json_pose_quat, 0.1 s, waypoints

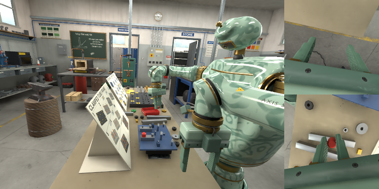R 377 -192 974, -11 17 -98, 87 50 -1, 19. L 359 285 987, 0 2 -100, -100 1 0, 69. Base. Camera 547 562 1264, -9 -96 -27, -100 8 5
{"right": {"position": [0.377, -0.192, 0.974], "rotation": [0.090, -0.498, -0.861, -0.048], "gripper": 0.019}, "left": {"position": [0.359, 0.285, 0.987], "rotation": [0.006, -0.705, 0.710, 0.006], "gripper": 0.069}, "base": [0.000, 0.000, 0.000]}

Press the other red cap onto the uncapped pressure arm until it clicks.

{"right": {"position": [0.443, -0.094, 1.002], "rotation": [0.086, -0.497, -0.862, -0.051], "gripper": 0.000}, "left": {"rotation": [0.005, -0.705, 0.709, 0.003]}}
